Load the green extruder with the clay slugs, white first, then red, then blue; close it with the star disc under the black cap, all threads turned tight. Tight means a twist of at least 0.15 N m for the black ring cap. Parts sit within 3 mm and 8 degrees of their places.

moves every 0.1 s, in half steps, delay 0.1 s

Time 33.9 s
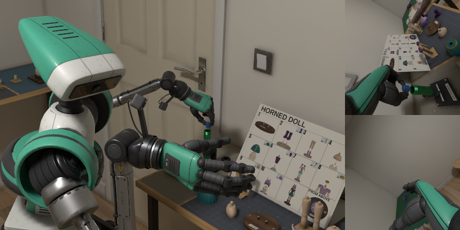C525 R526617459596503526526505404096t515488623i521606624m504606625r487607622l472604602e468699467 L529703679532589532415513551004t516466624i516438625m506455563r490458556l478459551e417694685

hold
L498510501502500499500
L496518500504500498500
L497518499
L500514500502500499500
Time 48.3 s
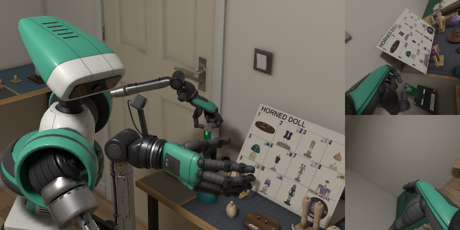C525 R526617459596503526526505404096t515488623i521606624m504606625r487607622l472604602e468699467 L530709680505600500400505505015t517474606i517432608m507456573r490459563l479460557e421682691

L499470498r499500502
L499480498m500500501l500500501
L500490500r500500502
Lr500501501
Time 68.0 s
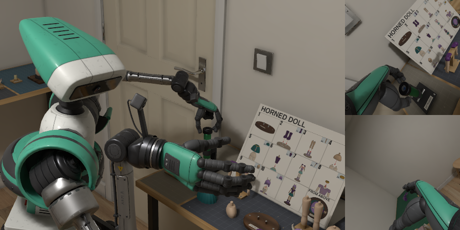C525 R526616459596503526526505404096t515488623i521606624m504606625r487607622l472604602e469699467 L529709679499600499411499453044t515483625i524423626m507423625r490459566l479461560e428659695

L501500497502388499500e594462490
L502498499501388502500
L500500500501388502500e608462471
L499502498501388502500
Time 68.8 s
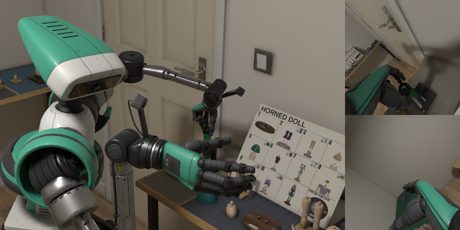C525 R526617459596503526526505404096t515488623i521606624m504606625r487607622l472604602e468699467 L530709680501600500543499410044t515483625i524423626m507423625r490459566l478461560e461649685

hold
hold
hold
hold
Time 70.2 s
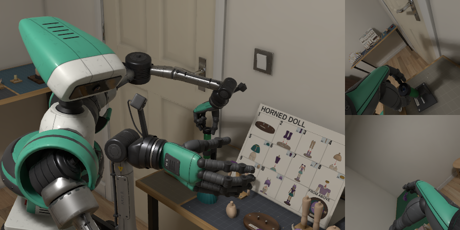C525 R526617459596503526526505404096t515488623i521606624m504606625r487607622l472604602e469699467 L529709680500600500566500425036t515479625i524429626m507428626r490459566l478461560e466650682

L500500500500512500500t500501500i500506500m500506500
L500500500500522500500i500502500m500506500
L500500500500556500500t500494499i500503499m500502499e469494519
L502500499502590499500t500485497i499505498m499503498r500500497l501499498
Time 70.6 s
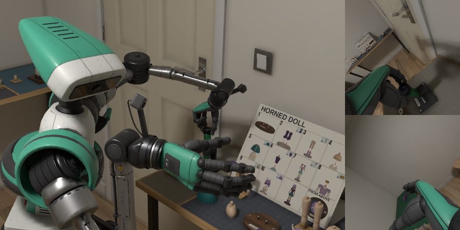C525 R526617459596503526526505404096t515488623i521606624m504606625r487607622l472604602e469699467 L529709680500600500555500417033t515480625i524432626m507432626r490459566l478461560e464650683

L500498500502606499500t501479495i499508498m499506497
L500498500502610499500i499509498m500507497r500500497l501499497
L499498503500610500500m500508497r500500497l501500497
L499498503500608500500r500500497
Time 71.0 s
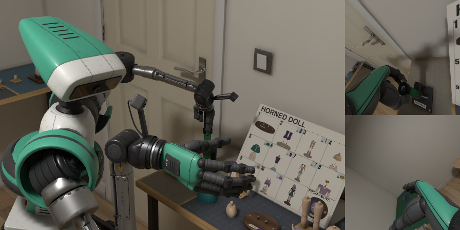C525 R526617459596503526526505404096t515488623i521606624m504606625r487607622l472604602e469699467 L530709679499600500471500404030t515477624i524432626m506431625r490459563l479460557e445653692

L499498503502608499500r500500497l500500498
L499498503501610497500r500500497l500500498
L499498503499608498500
L499498503499604498500r500499497l500499498
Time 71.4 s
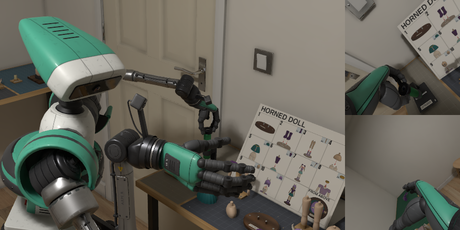C525 R526617459596503526526505404096t515488623i521606624m504606625r487607622l472604602e469699467 L530710679499600500416500446030t516477624i524432626m506431625r490460559l479460554e430658695

L499498503499600498500e463516497
L500498504499598498500
L500498504497596499500i498510497r499499499l500499498
L499498503498594501500
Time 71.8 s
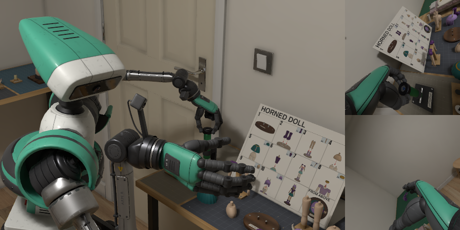C525 R526617459596503526526505404096t515488623i521606624m504606625r487607622l472604602e469699467 L529710679500600501403499525030t516476624i524432626m506431625r490459557l478459552e423661695

L501500502498598501500
L501500502498604501500r500499499
L499498503498608501500e588466490
L501498502498608501500
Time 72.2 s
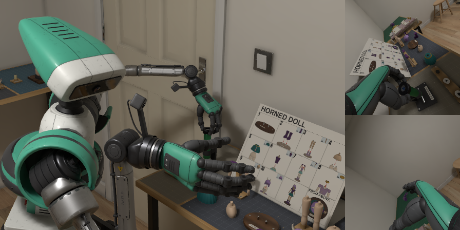C525 R526617459596503526526505404096t515488623i521606624m504606625r487607622l472604602e468699467 L529710679500600501446499584030t516476624i524432625m506431625r490457556l478458551e436656694

L501498502498610501500e609464470
L501500502498610501500
L501498502501610502500
L500500500501610502500e598490446
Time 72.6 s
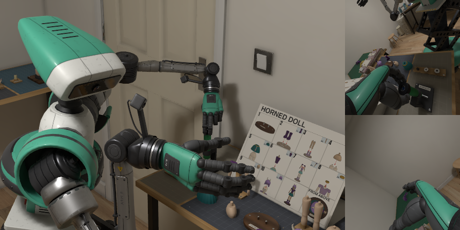C525 R526617459596503526526505404096t515488623i521606624m504606625r487607622l472604602e468699467 L529710680501600500523499597030t516476624i524431625m506430625r490457556l478458551e458651687

L500500500501594502500
L502498499501552502500
hold
hold
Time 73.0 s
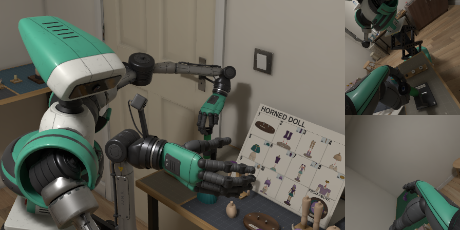C525 R526617459596503526526505404096t515488623i521606624m504606625r487607622l472604602e468699467 L529710680501600500562499578030t516476624i524432625m506431625r490457556l478458551e468650681

hold
hold
Lt499483496
hold
hold
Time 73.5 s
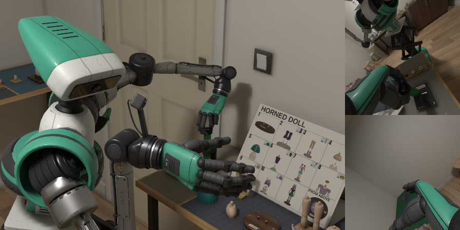C525 R526617459596503526526505404096t515488623i521606624m504606625r487607622l472604602e468699467 L529710680500600500562500579030t515476624i524432625m506431625r490457556l478458551e468650681

L501498497500504500500t500490498i499507499m500505499
L501498497500508500500t500498500i500501500m500501500
L502498499500502500500t500501500i500499500m500499500
L500498500500488500500t500501500i500498500m500498500
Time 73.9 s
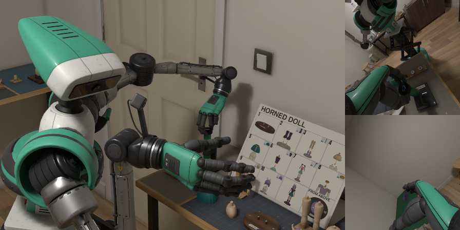C525 R526617459596503526526505404096t515488623i521606624m504606625r487607622l472604602e468699467 L529709679500600500564500577032t516477625i524431626m506430625r490457556l478458551e469650680

L500498500500450500500t500501500i500498500m500498500
L500498500500412500500t500502500i500498500m500497500e433498542
L498498501500392500500t500505500i500494500m500495500r500501502l500501502
L496500502497386499500r500501504l500501503
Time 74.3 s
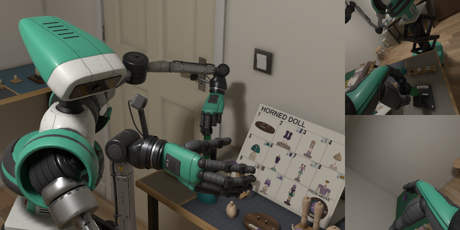C525 R526617459596503526526505404096t515488623i521606624m504606625r487607622l472604602e468699467 L530709679499600501515499599038t516480625i524427626m506426625r490458556l478459551e457650687

L498498501497386499500t500503500i499496500r500503505l501503504
L500498500499386498500r500501506l501501505
L500498500499388498500
L498498501498388496500r500499503l500500503
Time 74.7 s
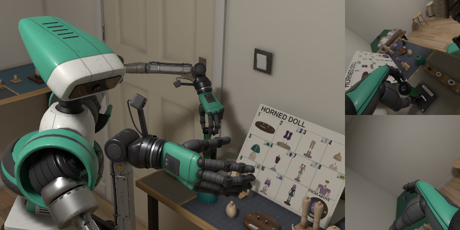C525 R526617459596503526526505404096t515488623i521606624m504606625r487607622l472604602e468699467 L530710679499600501437499578044t516483625i523423626m506424625r490460563l479461557e435656694

L500498500498394496500r500500502
L499498498499402498500r500500502l500500502
L499498498499406498500e465516496
L500498500501406497500r500500501
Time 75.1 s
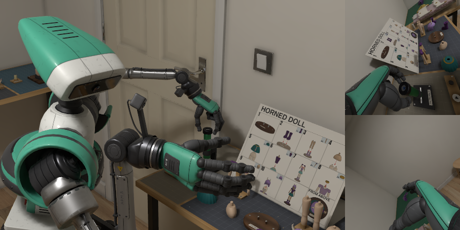C525 R526617459596503526526505404096t515488623i521606624m504606625r487607622l472604602e468699467 L529710679499600500403499524045t516483625i523423626m506424625r490459565l478461559e424660695

L503498501502404499500
L500500500500400500500
L502498499500396500500
L500500500500392500500
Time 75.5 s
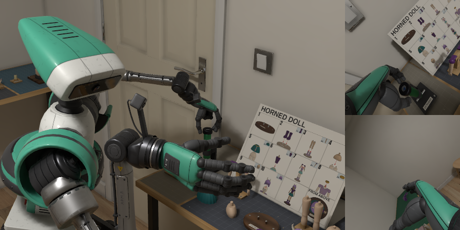C525 R526617459596503526526505404096t515488623i521606624m504606625r487607622l472604602e468699467 L529709679500600499411499454045t516483625i523423626m506424625r490459566l478461559e424660695

L502500499503388501500e597464491
L500500500501386502500
L501498502501386502500e608460471
L498500501502388504500
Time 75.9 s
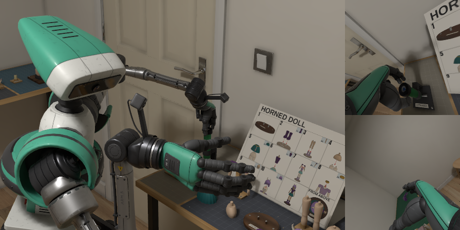C525 R526617459596503526526505404096t515488623i521606624m504606625r487607622l472604602e468699467 L530709679501600499472499404045t516483625i523423626m506424625r490459566l478461559e442654693

L500498500502388504500e595472457
L499500498499388503500
L497498499499398503500
L497502499500438504500
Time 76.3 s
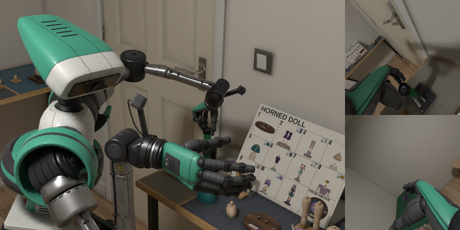C525 R526617459596503526526505404096t515488623i521606624m504606625r487607622l472604602e468699468 L529709680501600500558499419045t516483625i523423626m506424625r490459566l478461559e464649683

L500500500501478502500
hold
hold
hold
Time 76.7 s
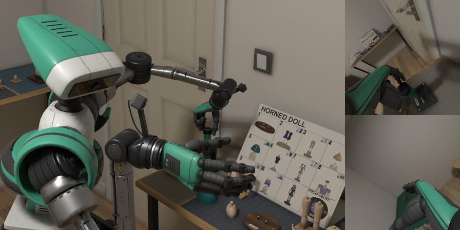C525 R526617459596503526526505404096t515488623i521606624m504606625r487607622l472604602e468699468 L529709680500600500566500425045t516483625i523423626m506424625r490459566l478461559e466649682

hold
hold
L498500501
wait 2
Lt499499500i500502500m500501500
L500498500500496500500t499494500i500506500m500505500
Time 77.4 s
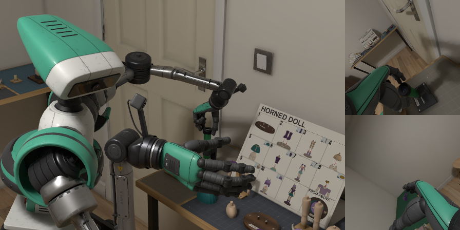C525 R526617459596503526526505404096t515488623i521606624m504606625r487607622l472604602e468699468 L529710680500600500566500425045t516483625i523423626m506424625r490459566l478461559e466649682

L500498500500494500500
L500500500500498500500t500495500i500506500m500505500
L498500501500506500500t500500499i500506500m500505500
L498500501500512500500i500507500m500505500
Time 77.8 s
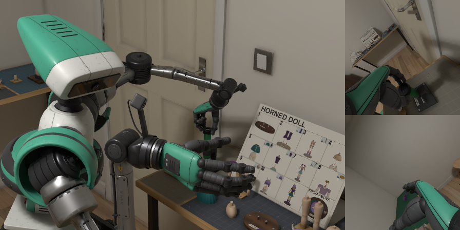C525 R526617459596503526526505404096t515488623i521606624m504606625r487607622l472604602e468699468 L529709680500600500567500426034t515479625i523430626m506429625r490459566l478461559e466649682

L500500500500524500500i500502500m500505500
L500498500500556500500t500497500i500503499m500501499
L502498499500590500500t501489499i499506498m500503498r500500498l501500499e444494532
L500498500500606500500t501483497i499509497m500506497r500500497l501500497
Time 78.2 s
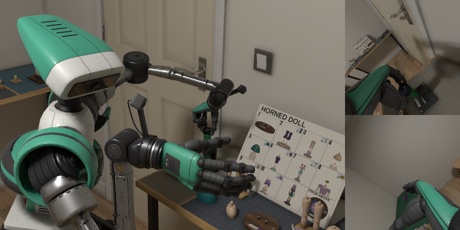C525 R526617459596503526526505404096t515488623i521606624m504606625r487607622l472604602e468699468 L529710680500600500541500409032t515480624i524433626m506432625r490459566l478461559e459649686

L499498498502610499500t501481496i499509497m500507497
L500498500502610499500i499510498m500508498r500500497
L500498500500610500500r500500497l501500498
L498498501499608498500l501500498
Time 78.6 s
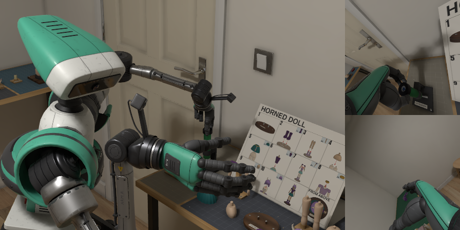C525 R526617459596503526526505404096t515488623i521606624m504606625r487607622l472604602e468699468 L530710680499600500463500407030t516478624i524433626m506433625r490460562l479461556e440653693

L498500501499608498500i498510497m500508497r500500497l500500498e403540514
L498500501502608499500l500500498
L496500502500606500500e437530498
L496500502499602498500t500483496i499511497r500499497l500499498
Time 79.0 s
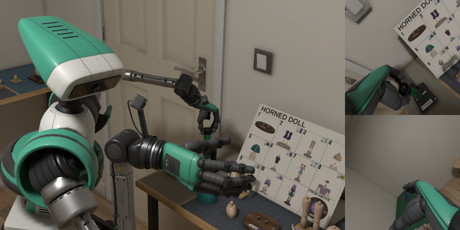C525 R526617459596503526526505404096t515488623i521606624m504606625r487607622l472604602e468699467 L530710679499600501412499453030t516478624i524433626m506433625r490460560l479461554e427659695

L496500502497598499500
L497500503497596499500
L499500503498594501500
L499500503498596501500m500509497r499499499l500499499
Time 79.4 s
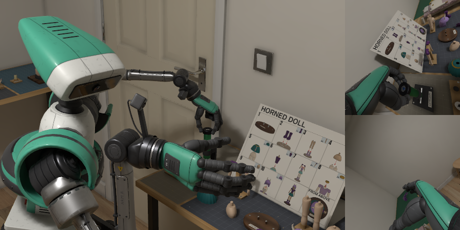C525 R526617459596503526526505404096t515488623i521606624m504606625r487607622l472604602e468699467 L530710679500600501403500525030t515477624i525433626m506432625r490459557l479460552e423661695

L499500503498604501500
L499500503498608501500
L499500503498610501500e600462483
L499500503498610501500
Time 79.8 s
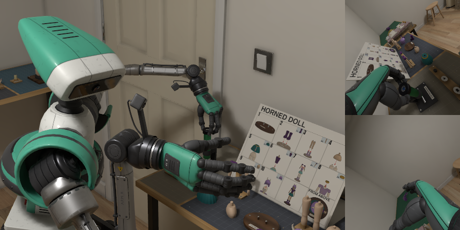C525 R526617458596503526526505404096t515488623i521606624m504606625r487607622l472604602e468699467 L529710679500600501446499584030t515477624i525433626m506432625r490458556l478459551e436656694

L499500503501610502500
L501502502501610502500e609484450
L501502502501610502500
L501500502501594502500
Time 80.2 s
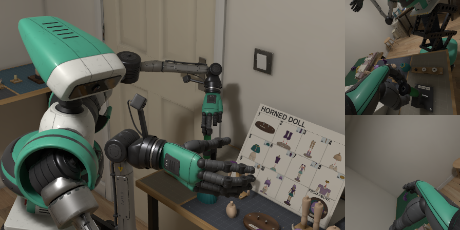C525 R526617458596503526526505404096t515488623i521606624m504606625r487607622l472604602e468699467 L529710679501600500523499597029t515477624i525433626m506432625r490458556l478459551e458650687

L500500500502552504500
hold
L500500500501502502500
hold
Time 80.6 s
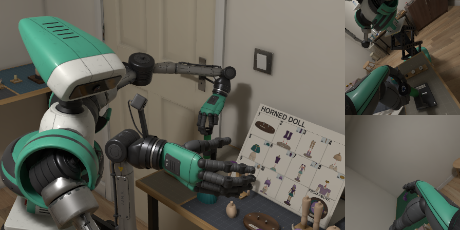C525 R526617459596503526526505404096t515488623i521606624m504606625r487607622l472604602e468699467 L529710679500600500562500579029t515477624i525433626m506432625r490458556l478459551e468650681

hold
L500500500500504500500t501490498i498507498m500506498r500499500
L500500500500506500500t500498500i500501500m500501500r500499500
L500500500500502500500t500501500i500499500m500499500r500501500
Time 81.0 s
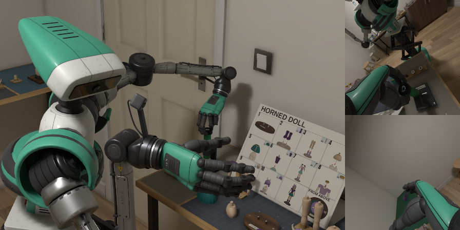C525 R526617459596503526526505404096t515488623i521606624m504606625r487607622l472604602e468699467 L529710679500600500563500577030t515478624i524433626m506432625r490458556l478459551e468650680

L501500502500488500500t500501500i500498500m500498500r500501500
L501502502500450500500t500501500i500498500m500498500e470496520
L500500500500412500500t500502500i500498500m500498500
L498498501499392498500t500506500i500491500m500493500r500501502l500501501
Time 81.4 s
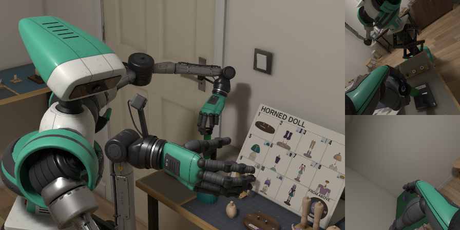C525 R527617458596503526526505404096t515488623i521606624m504606625r487607622l472604602e468699467 L529710679500600501551500586034t515479624i525430626m506430626r490459556l478459551e466650682

L498498501497388499500t500504500i499491499m500494500r500501504l500501503
L500496500497386499500t500502500i499495499l501503504
L500498500499386498500r500500506l501501505
L500496500499388498500t500499500i500502500r500500505
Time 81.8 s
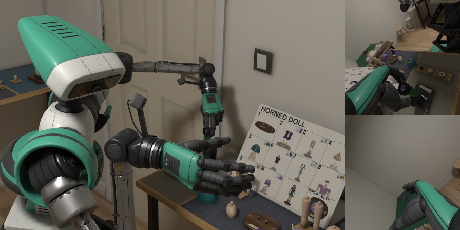C525 R526617459596503526526505404096t515488623i521606624m504606625r487607622l472604602e468699467 L529710679499600501474499597046t515484624i524422625m506423626r490460560l478460554e446653692

L498496501499388498500i500501500r500500504l500500503
L500496500498392496500r500500502e420534504
L500498500500398496500r500500502l500500502
L502498499499404498500
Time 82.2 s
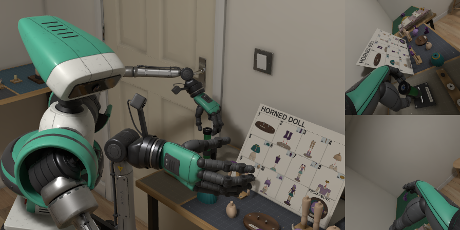C525 R526616459596503526526505404096t515488623i521606624m504606625r487607622l472604602e468699467 L529710680499600500412499548044t515483624i524424625m506423626r490460565l478461558e426659695

L502496499499406498500e486508498
L500498500502404499500
L500498500502398499500
L502498499502394499500
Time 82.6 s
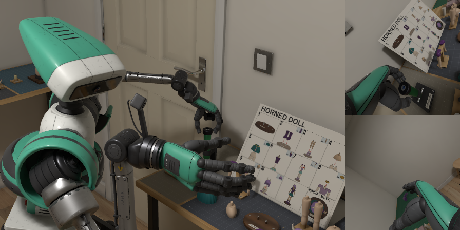C525 R526616459596503526526505404096t515488623i521606624m504606625r487607622l472604602e469699467 L529710679499600500404499471044t515483624i524424625m506423626r490460566l478461559e424661695

L502498499500390500500e577466495
L502498499500388500500
L500498500502388499500e604456481
L498502501501388502500
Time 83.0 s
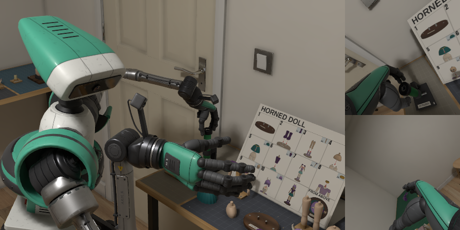C525 R526616459596503526526505404096t515488623i521606624m504606625r487607622l472604602e468699467 L529710679500600498445499416044t515483624i524424625m506423626r490460566l478461559e436655694

L501496502501388502500e602462464
L500500500502388504500
L500496500502388504500
L499496498499400503500
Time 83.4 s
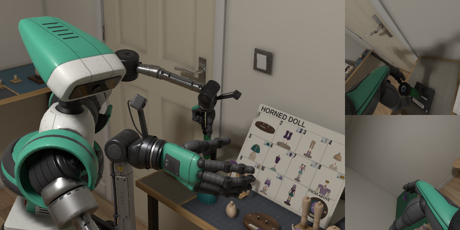C525 R527617459596503526526505404096t515488623i521606624m504606625r487607622l472604602e469699467 L529710680501600500533500406044t515483624i524424625m506423626r490460566l478461559e461649685

L497498499499442503500
hold
L498498501500498500500
hold
